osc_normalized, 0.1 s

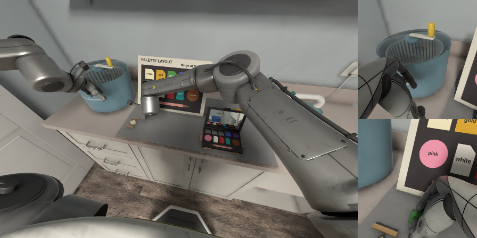R 593 315 20, 1 46 -89, 100 -2 0, 10, tips 17 32 122, 18 70 124, 7 47 76, -11 44 67. L 519 453 191, 35 -29 -89, -64 -77 0, 24, tips 15 -22 122, 17 -79 124, 7 -47 80, -11 -44 72. Base. Head 11 47. Camera 133 20 524, 67 13 -73, 19 -98 0

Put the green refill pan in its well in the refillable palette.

[-0.019, -0.048, 0.047, 0.001, -0.001, -0.028, 1.00, 0.000, 0.000, 0.000, 0.000, 0.000, 0.000, 0.000, 0.000, -0.007, 0.000, 0.006, -0.009, 0.000, 0.000, 0.000, 0.000, 0.000, 0.000, 0.53, 0.000, 0.000, 0.000, 0.000, 0.000, 0.000, 0.000, 0.000, 0.000, 0.000, 0.000, 0.000, 0.000, 0.000, 0.000, 0.000, 0.000]
